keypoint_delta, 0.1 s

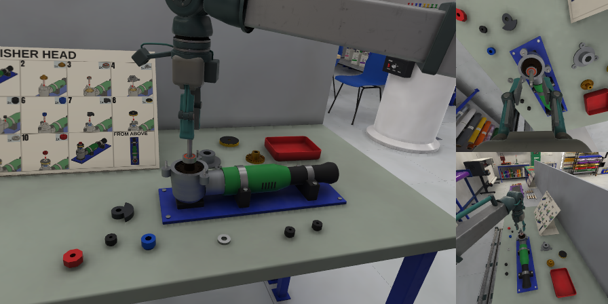R -57 224 562, 0 100 1, 14 -1 99, 39. Base. Camera 403, 3 44 90, 100 -7 0

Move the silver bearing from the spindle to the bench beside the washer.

R500539500500500499500501499 B500500500
